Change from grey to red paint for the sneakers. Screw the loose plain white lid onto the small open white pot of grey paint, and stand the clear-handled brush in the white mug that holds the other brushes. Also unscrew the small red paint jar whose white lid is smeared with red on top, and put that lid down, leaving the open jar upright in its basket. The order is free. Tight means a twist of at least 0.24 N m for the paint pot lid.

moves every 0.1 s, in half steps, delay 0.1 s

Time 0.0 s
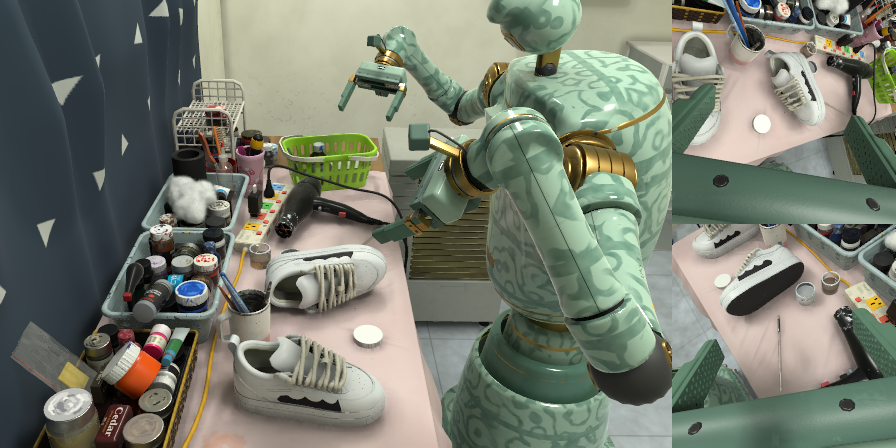C530 R518622585462558428411498545110e589637648 L522602436446562557541460582110e589626384

hold
R500504500 L500506500
R498518500e508502510 L498520500e506512496
R498536500e510512514 L498536500500500498500e506526494
R498550500500500498500e508530510 L496550500e500542496
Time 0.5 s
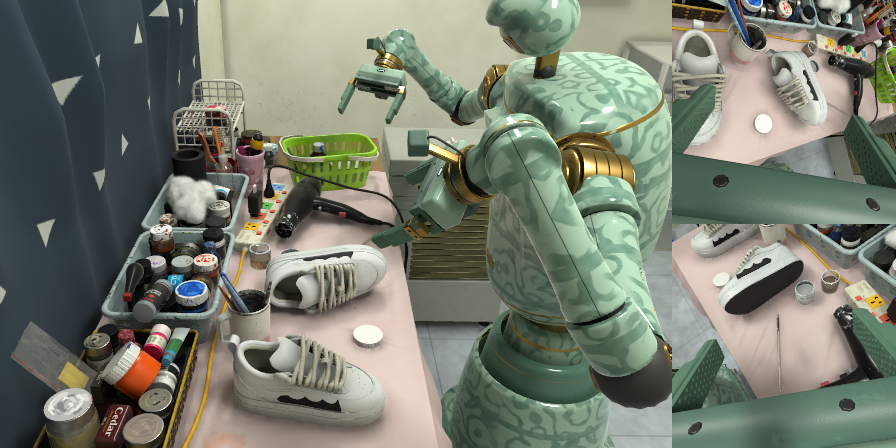C530 R518626585462558428411498545110e590638649 L521606436447563557541460582110e590629384

R498556500e508542504 L496556500e500554502
R500552500e504544500 L500552500e498554502
R502544500e500544500 L502544500e494550502
R502540500e498544500 L502538500e492546500
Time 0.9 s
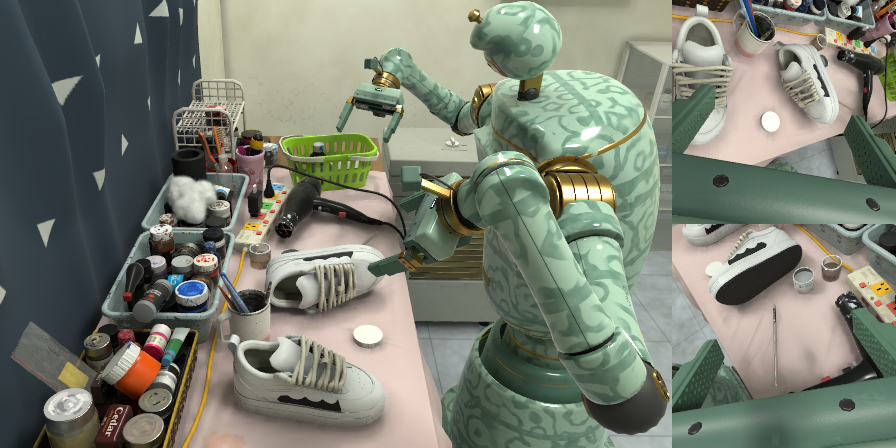C530 R518637585462558428411499545110e591647650 L521617436447563557541460582110e589640384

R502542498e498546498 L502542502e492548500
R502536498e496544500 L504536502e492544500
R504522500500500502500e492538502 L506522500e488534496
L506506500500500502500e494516496
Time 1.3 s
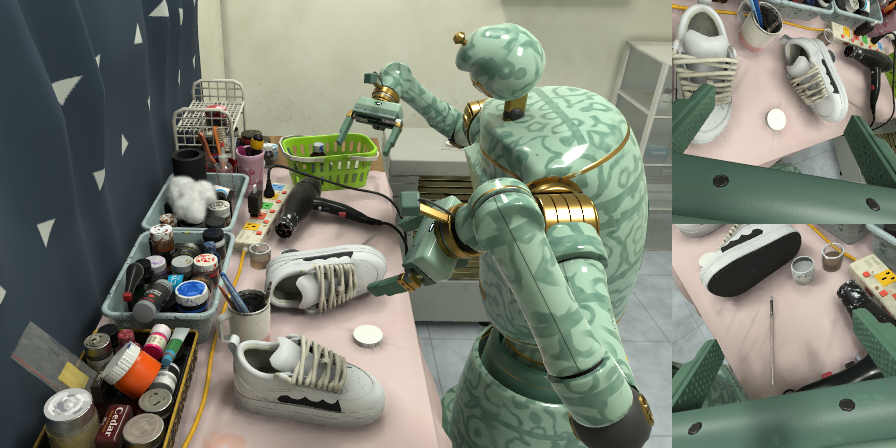C530 R518644585462558428411498546110e591656650 L521625436447563557541460582110e587649384

hold
R504496500
hold
R500502500
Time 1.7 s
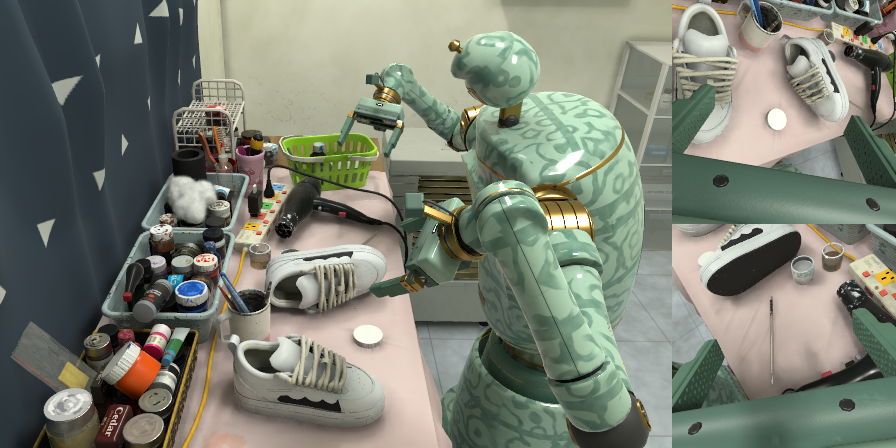C530 R518644585462558428411498546110e590657650 L522624436446562557541460582110e587649383

R494502494498498502500 L500504500500504502496
R476500478494496506500 L506516504496518510500
R454500460490494510496 L510532510492532518494
R434500444486492516500 L512548514490546528500
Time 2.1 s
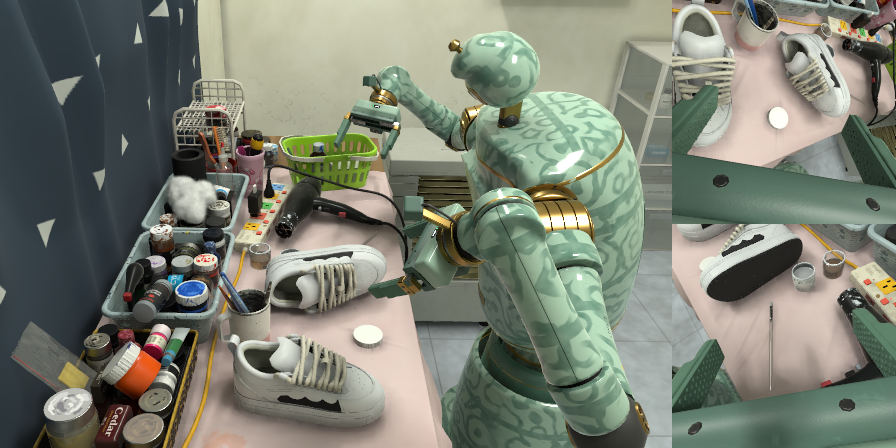C530 R513644581462553425410496543107e587656651 L523628437449560562553466577101e588654385

R422498436482490520497 L514556516490554536494
R416498432480490522500e428502492 L516556518492556542500
R416500432480492522497e416532472 L516552516494550542497
R420500426482492522500e412552456 L514542512498540536500
